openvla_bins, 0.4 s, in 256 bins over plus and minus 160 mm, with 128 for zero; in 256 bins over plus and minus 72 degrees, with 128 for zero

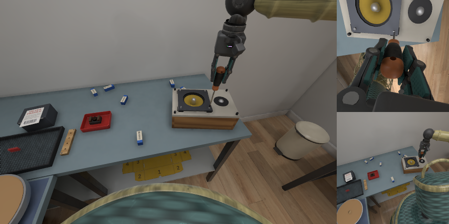R 197 -142 517, 0 70 72, 97 18 -17, 31. Base. Head 3 46. Camera 569, 0 -70 -72

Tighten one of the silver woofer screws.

128 128 127 127 72 71 0 128 128 128 128 128
